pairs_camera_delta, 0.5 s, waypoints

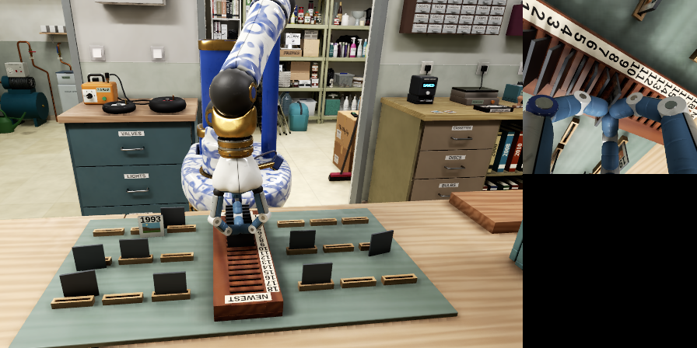R -40 106 654, 2 95 32, 13 32 -94, 2, tips 0 -11 132, 6 4 131, -7 4 132. Base. Camera 414, 2 -93 -37

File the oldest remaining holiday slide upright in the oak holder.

position x=+2 y=+2 z=+1 rotation rx=-0.4 ry=-1.2 rz=+3.1 grip=-2 thumb thumb_x=+0 thumb_y=+6 thumb_z=-3 index index_x=-7 index_y=-5 index_z=-6 middle middle_x=+6 middle_y=-7 middle_z=-5 | base forward=+0 left=+0 turn_left=+0.0
